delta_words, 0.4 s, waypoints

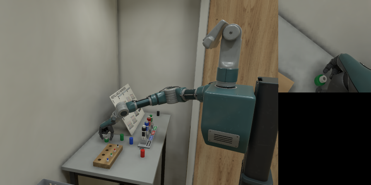R -201 593 1095, 1 100 0, -97 1 25, 25, tips 15 19 124, 15 75 125, 7 44 74, -10 40 66, -22 39 60. Base. Camera 617, 0 26 97, 100 -1 0

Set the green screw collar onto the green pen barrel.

R down 5 near 1 tipaway 0 close 4t500503500i500496500m500500500r500500500l501500499 B500500500
